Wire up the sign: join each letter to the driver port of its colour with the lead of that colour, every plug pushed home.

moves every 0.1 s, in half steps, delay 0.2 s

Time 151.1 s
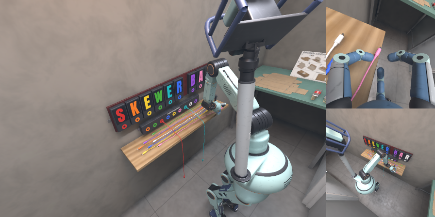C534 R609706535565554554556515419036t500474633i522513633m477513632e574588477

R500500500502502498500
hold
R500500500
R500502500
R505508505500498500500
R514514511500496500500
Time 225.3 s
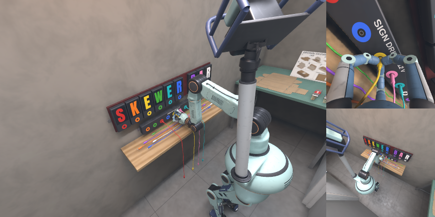C534 R504698514438506578566450556007t500488631i508505631m489506631e542607467

hold
hold
hold
hold
hold
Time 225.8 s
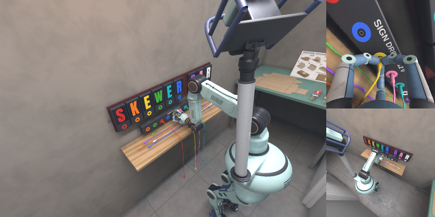C534 R504698514438505578566450556006t500488631i508505632m489506632e542608467

hold
hold
hold
hold
hold
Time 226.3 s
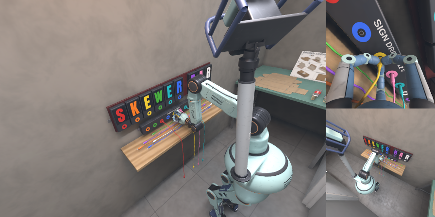C534 R504698514438505578566450556006t500488631i508505632m489506632e542608467

hold
hold
hold
hold
hold
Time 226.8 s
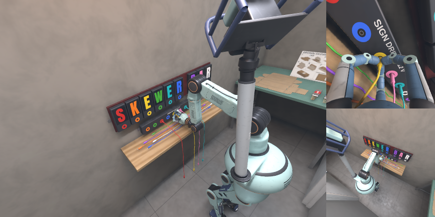C534 R504698514438505578566450556006t500488631i508505632m489506632e542608467

hold
hold
hold
hold
hold
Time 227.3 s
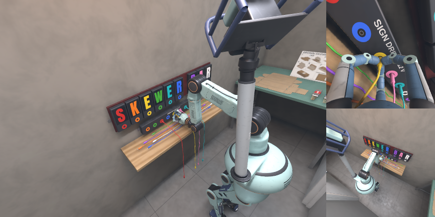C534 R504698514438505578566450556006t500488631i508505632m489506632e542608467

hold
hold
hold
hold
hold
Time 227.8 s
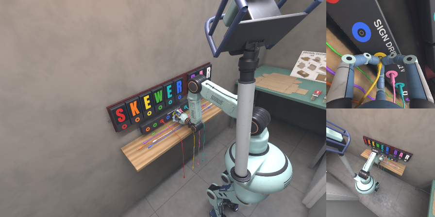C534 R504698514438505578566450556006t500488631i508505632m489506632e542608467

hold
hold
hold
hold
hold
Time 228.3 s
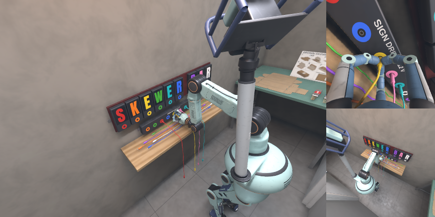C534 R504698514438505578566450556006t500488631i508505632m489506632e542608467

hold
hold
hold
hold
hold
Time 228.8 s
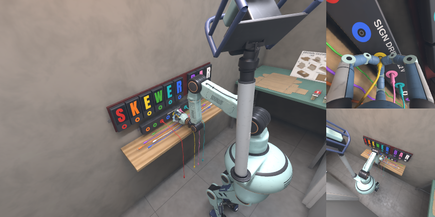C534 R504698514438505578566450556006t500488631i508505632m489506632e542608467

hold
hold
hold
hold
hold
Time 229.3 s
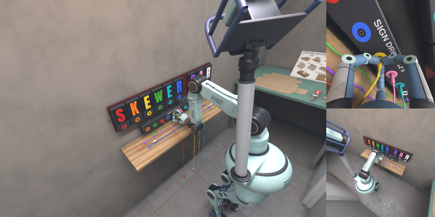C534 R504698514438505578566450556006t500488631i508505632m489506632e542608467

hold
hold
hold
hold
hold
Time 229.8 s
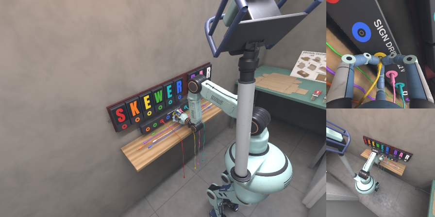C534 R504698514438505578566450556006t500488631i508505632m489506632e542608467

hold
hold
hold
hold
hold
